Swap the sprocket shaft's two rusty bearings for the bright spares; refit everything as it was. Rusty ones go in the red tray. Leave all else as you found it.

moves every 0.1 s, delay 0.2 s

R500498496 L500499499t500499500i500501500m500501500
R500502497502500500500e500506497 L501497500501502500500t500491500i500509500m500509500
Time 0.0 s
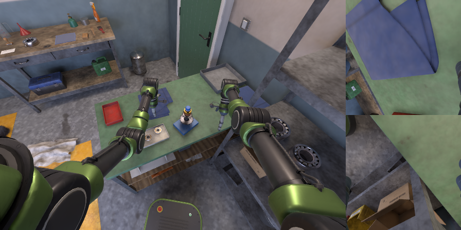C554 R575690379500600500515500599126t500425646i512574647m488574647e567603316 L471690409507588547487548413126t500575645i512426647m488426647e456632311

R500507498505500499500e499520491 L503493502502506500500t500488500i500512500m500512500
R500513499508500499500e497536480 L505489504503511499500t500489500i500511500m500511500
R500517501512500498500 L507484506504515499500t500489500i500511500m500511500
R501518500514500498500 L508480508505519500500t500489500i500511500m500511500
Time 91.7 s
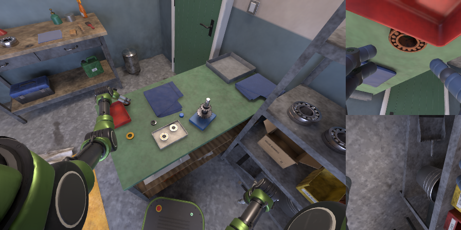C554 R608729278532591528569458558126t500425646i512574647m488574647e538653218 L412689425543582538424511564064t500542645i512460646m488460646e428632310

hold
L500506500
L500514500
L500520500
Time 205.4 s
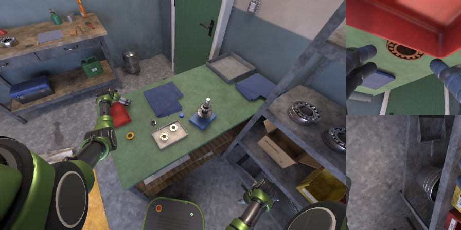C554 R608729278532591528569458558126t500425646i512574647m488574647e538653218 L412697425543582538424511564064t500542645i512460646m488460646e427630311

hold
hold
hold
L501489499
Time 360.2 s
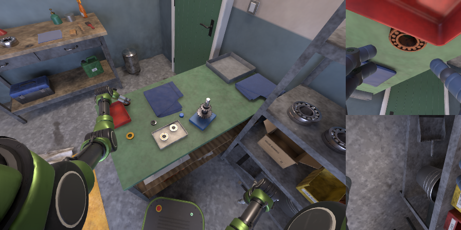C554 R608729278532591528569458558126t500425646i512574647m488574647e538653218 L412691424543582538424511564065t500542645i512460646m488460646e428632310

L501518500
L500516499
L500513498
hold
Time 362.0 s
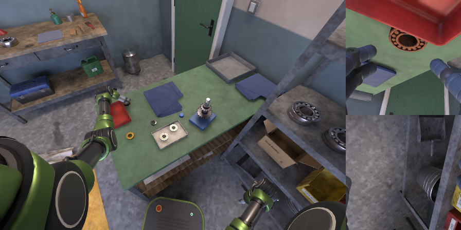C554 R608729278532591528569458558126t500425646i512574647m488574647e538653218 L412691425543582537424511564065t500542645i512460646m488460646e428631311

L501517499
L501518499
L501516499
L501513498
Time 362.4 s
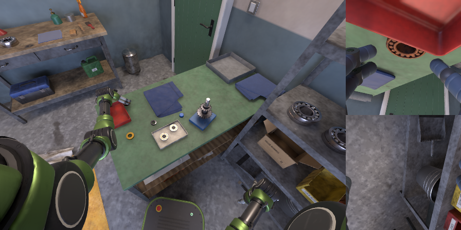C554 R608729278532591528569458558126t500425646i512574647m488574647e538653218 L412696425543582538424511564065t500542645i512460646m488460646e427630312

hold
L500503498
hold
hold
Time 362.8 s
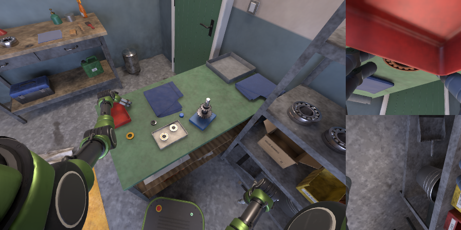C554 R608729278532591528569458558126t500425646i512574647m488574647e538653218 L412699425543582538424511564065t500542645i512460646m488460646e427630312

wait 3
L500500499
hold
hold
Lt500500501
hold
hold
L501491499
L501483499t500501500
L501476499
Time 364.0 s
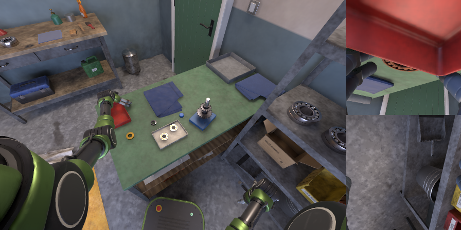C554 R608729278532591528569458558126t500425646i512574647m488574647e538653218 L412699425543582538424511564064t500541646i512460646m488460646e427630312

L501475498
L501482498
hold
hold
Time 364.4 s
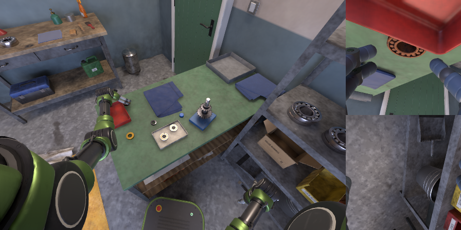C554 R608729278532591528569458558126t500425646i512574647m488574647e538653218 L412691425543582538424511564064t500542646i512460646m488460646e428631310

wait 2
L500498499
L500502499
L500508499
L500514499
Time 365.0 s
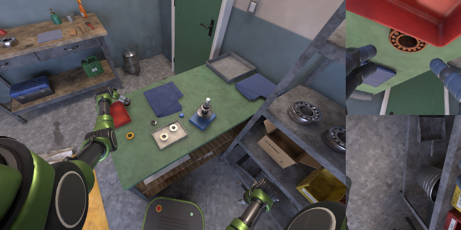C554 R608729278532591528569458558126t500425646i512574647m488574647e538653218 L412691425543582538424511564064t500542646i512460646m488460646e428631310

L500517499
L500517499
L500514498
L500510498
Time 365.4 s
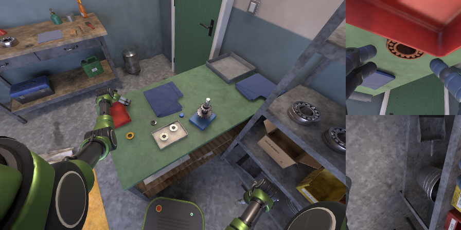C554 R608729278532591528569458558126t500425646i512574647m488574647e538653218 L412696425543582538424511564064t500542646i512460646m488460646e427630312

hold
hold
hold
Lt500500499
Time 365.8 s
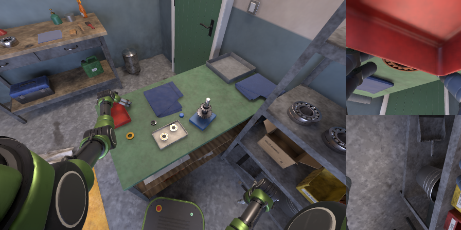C554 R608729278532591528569458558126t500425646i512574647m488574647e538653218 L412699425543582538424511564064t500542646i512460646m488460646e427630312

hold
L500498499
L500491499
L500482499
L501476499
L501476499
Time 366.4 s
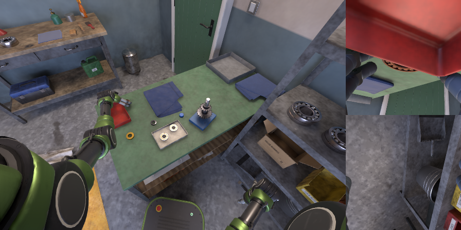C554 R608729278532591528569458558126t500425646i512574647m488574647e538653217 L412697424543582538424511564064t500541645i512460646m488460646e427630312

L501482499
hold
hold
hold
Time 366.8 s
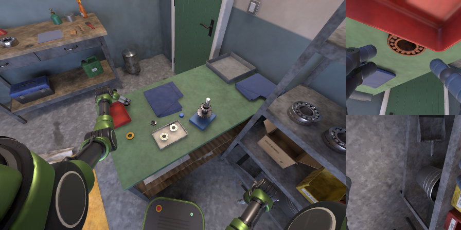C554 R608729278532591528569458558126t500425646i512574647m488574647e538653218 L412691425543582538424511564064t500541645i512460646m488460646e427631311

hold
hold
hold
L501498499
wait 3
L501505499
L501512499
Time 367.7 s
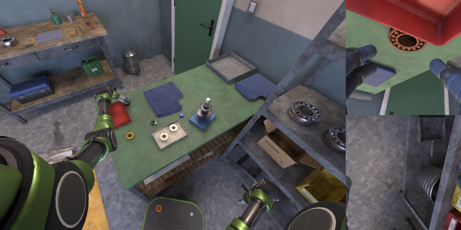C554 R608729278532591528569458558126t500425646i512574647m488574647e538653218 L412691425543582538424511564064t500541645i512460646m488460646e427631310

L501517499
L501518499
L501515499
L500512498
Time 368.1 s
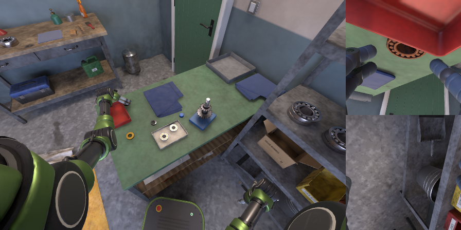C554 R608729278532591528569458558126t500425646i512574647m488574647e538653218 L412696425543582538424511564064t500541645i512460646m488460646e427630311

L500507498
hold
hold
hold
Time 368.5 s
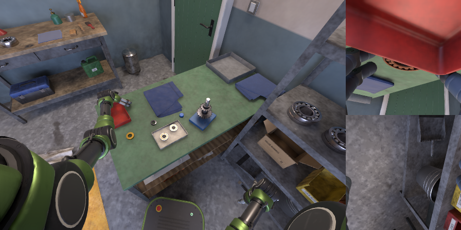C554 R608729278532591528569458558126t500425646i512574647m488574647e538653218 L412699424543582538424511564064t500541645i512460646m488460646e427630312

L501490499
L501482499
L501476499
L501476499
L501482499
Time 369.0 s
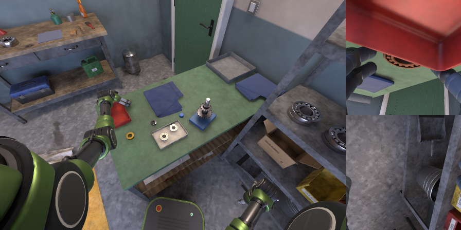C554 R608729278532591528569458558126t500425646i512574647m488574647e538653217 L412696425543582538424511564064t500541645i512460646m488460646e427631311

hold
hold
hold
hold
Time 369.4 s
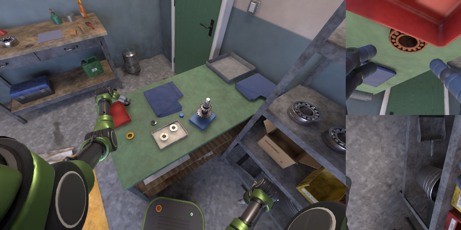C554 R608729278532591528569458558126t500425646i512574647m488574647e538653218 L413691424543582538424511564064t500541645i512460646m488460646e428631310

L500505499
L500512499
L500517499
L500517499
L500515499
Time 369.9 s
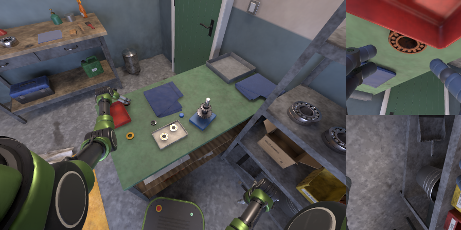C554 R608729278532591528569458558126t500425646i512574647m488574647e538653218 L412694425543582538424511564064t500541645i512460646m488460646e427631311

L500512499
L500508498
hold
hold
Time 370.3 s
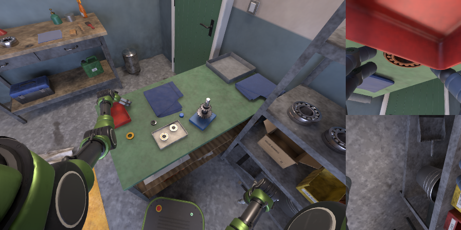C554 R608729278532591528569458558126t500425646i512574647m488574647e538653218 L412699425543582538424511564064t500541645i512460646m488460646e427630312

L501499499t500500501
hold
hold
L501491499
L501482499
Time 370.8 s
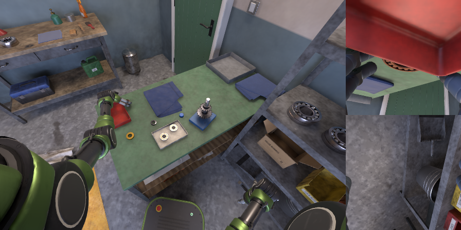C554 R608729278532591528569458558126t500425646i512574647m488574647e538653218 L412699425543582538424511564064t500541646i512460646m488460646e427630312

L500475499
L500475499
L500482499
hold
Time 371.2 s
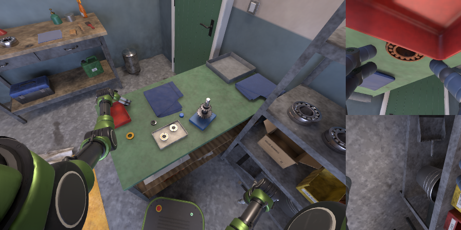C554 R608729278532591528569458558126t500425646i512574647m488574647e538653217 L412693424543582538424511564064t500541646i512460646m488460646e427631311

hold
hold
L501505499
L501512499
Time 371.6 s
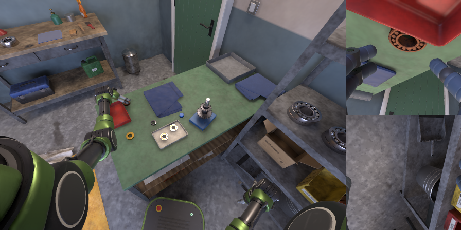C554 R608729278532591528569458558126t500425646i512574647m488574647e538653218 L412691425543582538424511564064t500541646i512460646m488460646e428631310

L501517499
L501517500
L501515499
L501512499
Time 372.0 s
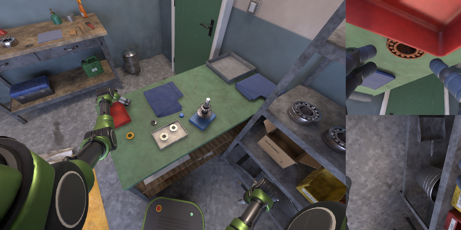C554 R608729278532591528569458558126t500425646i512574647m488574647e538653218 L412695425543582538424511564064t500541646i512460646m488460646e427630312

hold
L501503499
hold
hold
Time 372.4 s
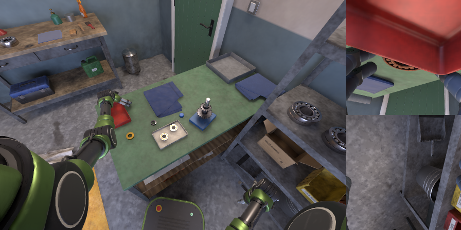C554 R608729278532591528569458558126t500425646i512574647m488574647e538653218 L413699425543582538424511564064t500541646i512460646m488460646e427629312

hold
Lt500500499
L500498499
L500491499
L500482499
L500476499
L501476498
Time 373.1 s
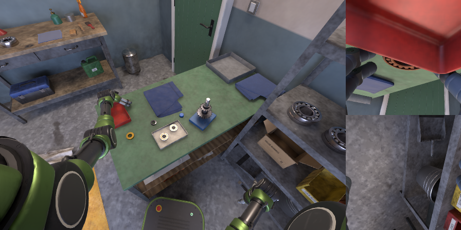C554 R608729278532591528569458558126t500425646i512574647m488574647e538653217 L413696425543582538424511564064t500541645i512460646m488460646e427630312

L501482498
hold
hold
hold
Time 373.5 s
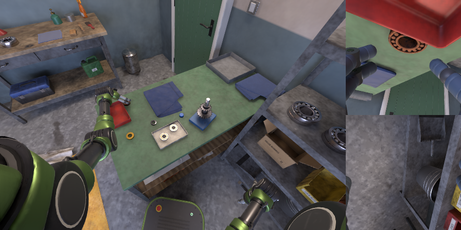C554 R608729278532591528569458558126t500425646i512574647m488574647e538653218 L413691425543582538424511564064t500541645i512460646m488460646e428631311

hold
L500505499
L499512499
L499517498
L500518498
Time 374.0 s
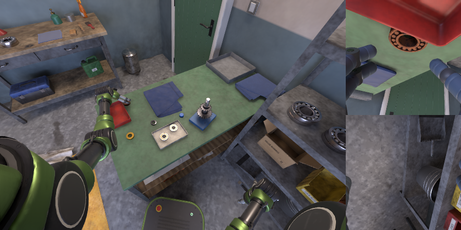C554 R608729278532591528569458558126t500425646i512574647m488574647e538653218 L412693425543582538424511564064t500541645i512460646m488460646e427631311

L500515498
L501512499
L500507499
hold
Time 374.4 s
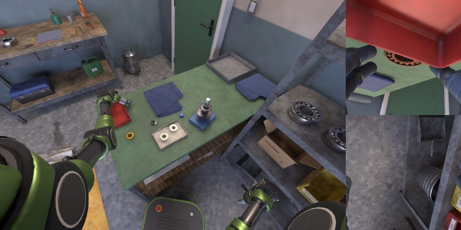C554 R608729278532591528569458558126t500425646i512574647m488574647e538653218 L412698425543582538424511564064t500541645i512460646m488460646e427630312

hold
Lt500500501
hold
L501499499t500501501
L501495499
L501486499t500501500
L501479499
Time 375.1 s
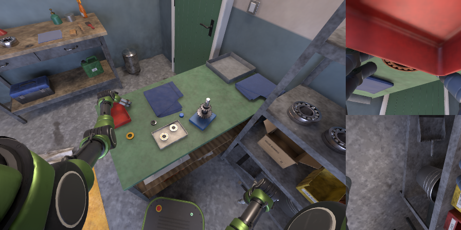C554 R608729278532591528569458558126t500425646i512574647m488574647e538653218 L412699425543582538424511564064t500541646i512460646m488460646e427630312

L501475498
L501479498500501500500
hold
L500493499
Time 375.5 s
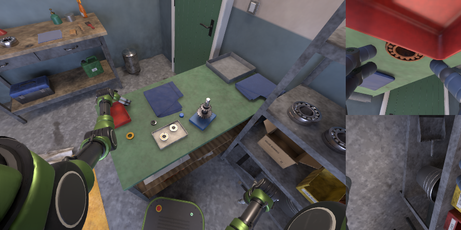C554 R608729278532591528569458558126t500425646i512574647m488574647e538653218 L412693424543582538424511564065t500542646i512460646m488460646e428631310

hold
hold
hold
L500505500
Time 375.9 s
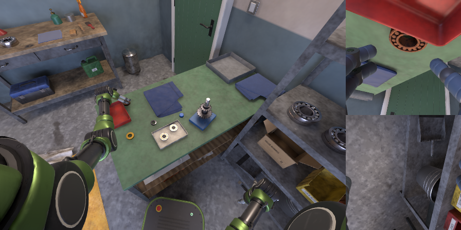C554 R608729278532591528569458558126t500425646i512574647m488574647e538653218 L412691424544582537424511565065t500542646i512460646m488460646e427631310

L500512500
L501517500
L501518499501499500500
L501516499
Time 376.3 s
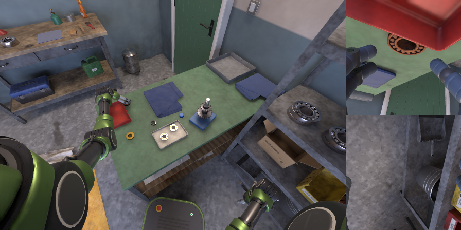C554 R608729278532591528569458558126t500425646i512574647m488574647e538653218 L412694425544582537424511565065t500542646i512460646m488460646e427630312

L500512498
L500507498
hold
hold
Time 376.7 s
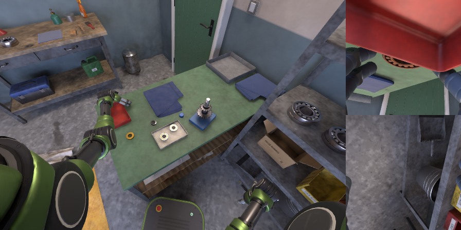C554 R608729278532591528569458558126t500425646i512574647m488574647e538653218 L412699425543582538424511564065t500542646i512460646m488460646e427630312

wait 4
L501500499
Lt500500499
hold
hold
hold
L500491499
L500482499t500499501
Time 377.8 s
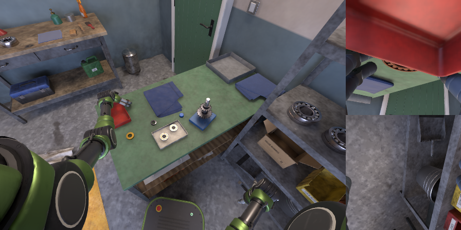C554 R608729278532591528569458558126t500425646i512574647m488574647e538653218 L412699425543582538424510564065t500542645i512460646m488460646e427630312

L500475499
L500475498
L501482499
hold
